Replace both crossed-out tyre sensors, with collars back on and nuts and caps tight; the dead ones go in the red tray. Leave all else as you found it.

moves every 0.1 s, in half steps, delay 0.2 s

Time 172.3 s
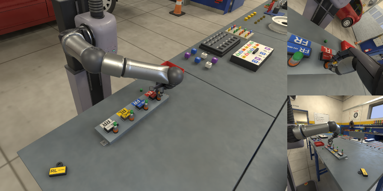C542 R525659420500600499508501600007t513529604i521550605m505547605r491537547e457598393

R498498503501626498500
R499498504501620498500
R499498504501584498500
R501498503501544498500
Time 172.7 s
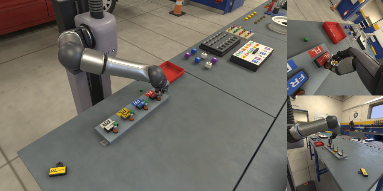C542 R525659420499600499568501573006t513529604i521550605m505547604r491537547e443588390

hold
R502498501
hold
hold
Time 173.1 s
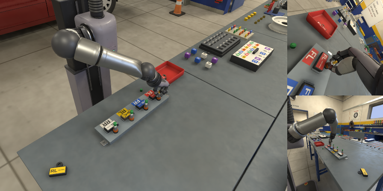C542 R525659420500600500581500559006t513530604i521550605m505547604r491537547e442583392

hold
hold
R501498503500498500500t502508498i498494498m500498500
R501498503500494500500t501503500i499498500m500499500
R501498503500488500500t500499500i500501500m500501500
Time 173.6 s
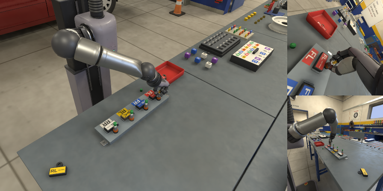C542 R525659421500600500581500559006t513530604i521550605m505547604r491537547e442583392

R501500503500478500500t500498500i501502500m500502500
R501500503500444500500t500497499i500503499m500504499
R500500500500410500500t500496500i500504500m500505500
R500500500502384501500t500494500i500505500m500507500r500499504
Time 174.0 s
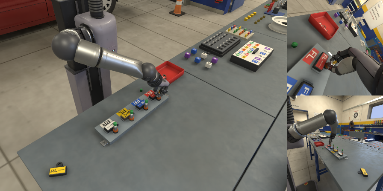C542 R525659421500600500575500567010t513527604i521552605m505549605r491537547e443588390

R502500501502376501500i500504500m500506501
R501498506500372500500r500499504
R499498504500372500500i499501500m501502500r500499504
R498498503500372500500m501501500r500499504
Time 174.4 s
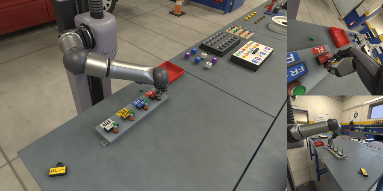C542 R525659420500600500517500599022t513522604i521557605m505556605r492536550e455599391

R499498502500374500500r500499504
R499498502500374500500
R499498502499374502500
R499498504499372502500e556488560
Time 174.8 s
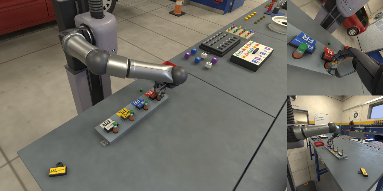C542 R525659420501600500443500582023t513521604i520558605m506557605r492534555e470602401

R499498504499372502500e545460562
R501498503500372500500e531438560
R499498502500374500500e518424556
R497498501499374502500
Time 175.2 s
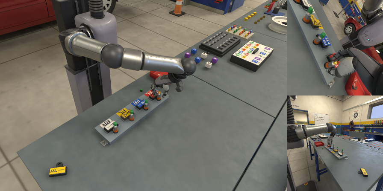C542 R525659421500600500402500519024t513521604i520558605m506557605r492534555e479597411

R497498501499374502500
R497498501500374500500
R499498502502374501500e468450493
R499498502502374501500
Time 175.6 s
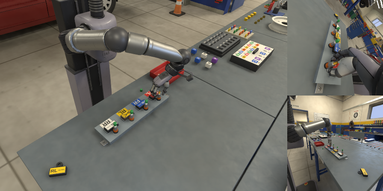C542 R525659421500600500416500446024t513521604i520558605m506557605r492534555e478587416

R499498502500374500500
R499498502500374500500
R499498502500374500500
R499498502500374500500
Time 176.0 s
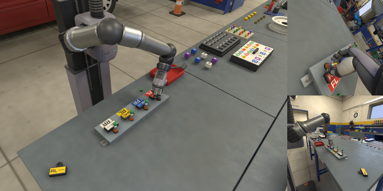C542 R525659421500600500478500403024t513521604i520558605m506557605r492534555e470579412

R499498504500374500500
R498498503500374500500
R499498502500372500500
R499500502500372500500
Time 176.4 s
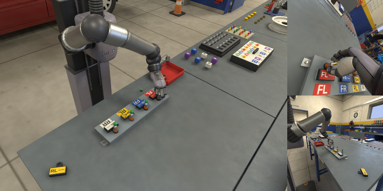C542 R525659421500600500552500414024t513521604i520558605m506557605r492534555e457575404

R501498503500380500500
R501498503501416498500
hold
hold
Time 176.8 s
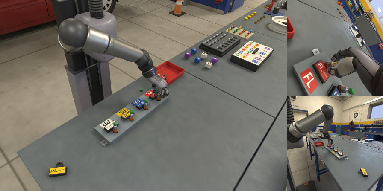C542 R524659421499600500596501472024t513521604i520558605m506557605r492534555e444577396

hold
R502498501498500499500
hold
hold
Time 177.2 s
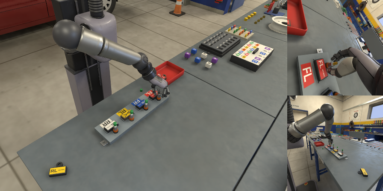C542 R525659421500600500599500483024t513521604i520558605m506557605r492534555e443577396

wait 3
R501500503
R499502504
hold
hold
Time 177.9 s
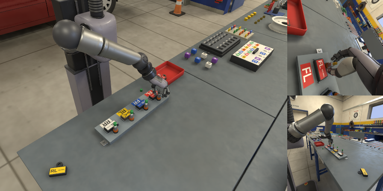C542 R525659421500600500599499483024t513521604i520558605m506557605r492534555e443577396

hold
Rt500504500i500496500m500496500
R499498502502502501500t500505500i500495500
Ri500495500m500495500
R502498501500504500500t500504500i500495500m500495500
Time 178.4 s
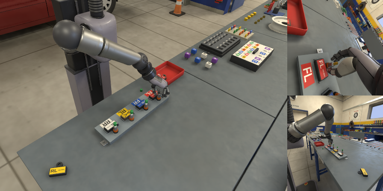C542 R525659421500600500598500482017t513525604i520554605m506554605r492534555e443577396

R502500501499504502500t500504500i500495500m500495500
R502500501499506502500i500495500m500495500
R501500503500508500500t500499500m499500500
R499498502500516500500t500504499i500498499m500499499
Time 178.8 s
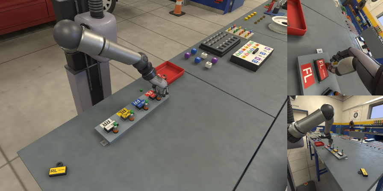C542 R525659421500600500598501480010t513527605i520549606m506549606r492534555e444577396

R499500502500548500500t501509497i499497498m500497498r500500498e523502509
R500500500499586502500
R501500503498614499500t501506498m500498499r500500498
R503498502498626499500t502506498m500497499r500500498
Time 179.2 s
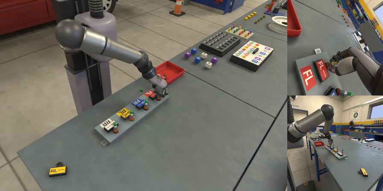C542 R524659421499600501586501448008t512528604i520550605m506549605r492534554e447577398

R501498503498628499500t502507498i499495499r500500498
R501498503498628499500t502509498r500500498
R499500502497628501500t502510497i499494498m499496498r500500498
R501500503499626502500r500500498
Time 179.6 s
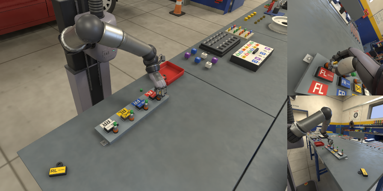C542 R525659421500600501534500406008t512528604i520550605m506549605r492534552e462576407

R501500503500626500500t503510497m499495498r500500498
R501498503500626500500i499494498m500496499r500501498
R499498502500626500500
R499500502499626502500
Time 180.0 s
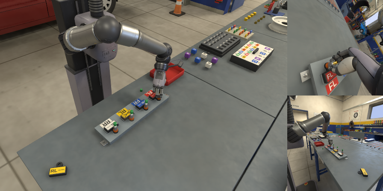C542 R525659421500600500450500413007t512529604i520549605m505548605r492535549e474581415

R499500502499626502500i499493498r500501498
R500500500498628499500
R500500500498628499500
R500498500500626500500
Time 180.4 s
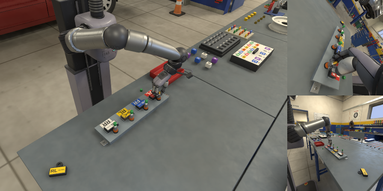C542 R525660421500600500407500463007t512529604i521549605m505548605r492536547e479589416

R499498502500626500500
R499500502500626500500
R499500502500628500500e460518441
R499500502500626500500e440526425
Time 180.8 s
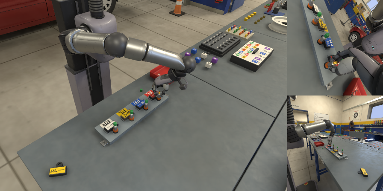C542 R525660421500600500412500547007t512529604i521549605m505548605r492536547e478594411

R499500502500626500500e424530416
R499498502500628500500e407526417
R499498502500628500500
R499498502500628500500
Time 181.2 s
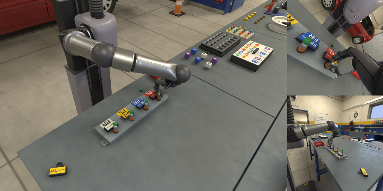C542 R525660421500600499470501595007t512529604i521549605m505548605r492536547e466598398

R499498502502628501500
R499498502502628501500
R501498503501628498500
R501500503501620498500
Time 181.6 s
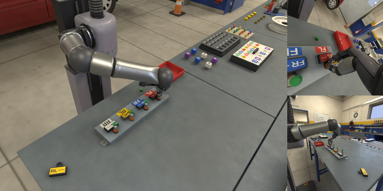C542 R525660420499600499545501589007t512529604i521549605m505548605r492536547e449594390

R499498504501584498500
Rt504510497i498493497
hold
hold
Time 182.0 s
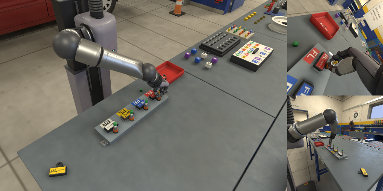C542 R524660421500600500580500560007t513529604i520549605m505548605r492536547e443583393

hold
R501498503500500500500
Rt502508498i499494498m500498499
R501500503500498500500t501503500i500498500m500499500
R501500503500496500500t500499500i500501500m500501500
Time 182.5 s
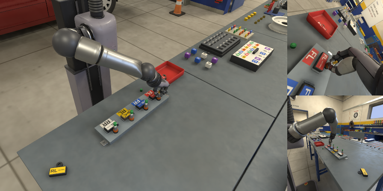C542 R525660421500600500581500559007t513528604i520549605m505547605r492536547e442582393

R501500503500490500500t500498500i500502500m500502500
R502500501500478500500t500497500i500504500m500504500
R502498501500444500500t500496500i500504500m500505500
R500500500500408500500t500494500i500506500m500508500r500499504
